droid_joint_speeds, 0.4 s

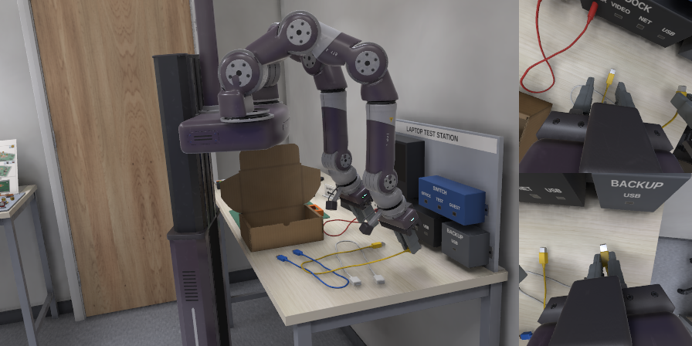R joints 3 61 44 76 -37 -29 -2, 455 -145 62, 38 27 -88, 59 -81 0, 14. L joints -49 60 39 80 88 -28 -6, 362 -1 86, 38 27 -88, 54 -84 -3, 42. Torso joints 908. Base. Camera 219 -1294 540, -12 97 -22, 99 11 -7

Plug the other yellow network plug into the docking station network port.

[0.00, 0.00, 0.00, 0.00, -0.01, 0.00, 0.00, 1.00, -0.02, 0.05, -0.02, -0.03, 0.04, -0.01, -0.02, 0.56, 0.000, 0.000, 0.000, 0.000]
